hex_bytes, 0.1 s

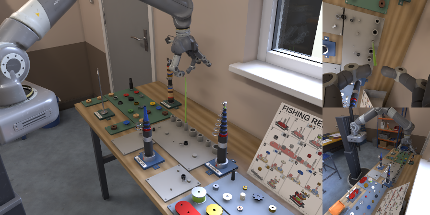R 85 473 1220, 5 100 4, 74 -7 67, 18, tips 0 -22 158, 30 122 159, 0 20 160, -30 123 159. Base. Camera 763, -2 46 89, 100 4 0

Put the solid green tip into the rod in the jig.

7F8802841800800800E18800800800800800800800800800800800800800800800
